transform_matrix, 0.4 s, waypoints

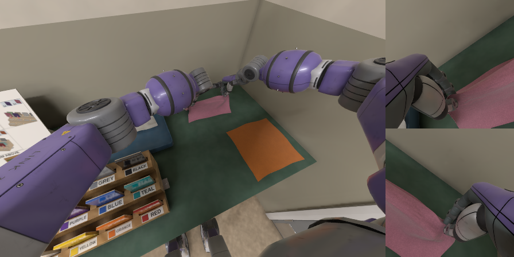R 611 -323 88, -1 0 -100, 99 16 -1, 0, tips 15 49 122, 21 62 125, 4 63 124, -13 58 121. L 592 -132 90, 0 0 -100, -99 -16 0, 0, tips 17 -43 122, 22 -57 125, 4 -57 124, -12 -53 122. Base. Head -15 55. Camera 141 -19 541, 56 -15 -82, -26 -97 0
right matrix: -0.156 0.988 -0.008 0.611 0.988 0.156 -0.003 -0.323 -0.002 -0.008 -1.000 0.088; gripper: 0.000; thumb: 0.015 0.049 0.122; index: 0.021 0.062 0.125; middle: 0.004 0.063 0.124; ring: -0.013 0.058 0.121
left matrix: 0.156 -0.988 -0.003 0.592 -0.988 -0.156 0.003 -0.132 -0.003 0.003 -1.000 0.090; gripper: 0.000; thumb: 0.017 -0.043 0.122; index: 0.022 -0.057 0.125; middle: 0.004 -0.057 0.124; ring: -0.012 -0.053 0.122
base: 0.000 0.000 0.000
head: -0.262 0.958

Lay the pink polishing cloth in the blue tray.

right matrix: -0.171 0.985 -0.006 0.608 0.985 0.171 0.003 -0.308 0.004 -0.005 -1.000 0.159; thumb: 0.018 0.071 0.111; index: 0.020 0.045 0.119; middle: 0.005 0.058 0.122
left matrix: 0.164 -0.986 0.000 0.586 -0.986 -0.164 0.002 -0.118 -0.002 0.000 -1.000 0.160; thumb: 0.018 -0.058 0.116; index: 0.021 -0.046 0.120; middle: 0.005 -0.052 0.122
head: -0.260 0.958
